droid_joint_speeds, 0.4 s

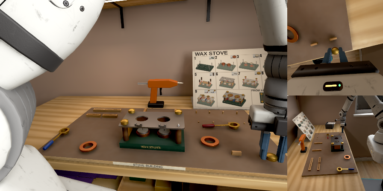R joints 45 40 107 0 33 -43, 423 -369 45, 0 0 -100, -5 -100 0, 24. Torso joints 587. Base. Camera -13 -204 329, 90 33 -30, 32 -94 -6

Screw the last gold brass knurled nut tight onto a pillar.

[-0.17, -0.39, 0.20, 0.00, 0.18, -1.06, 1.00, 0.000, 0.000, 0.000, 0.000]
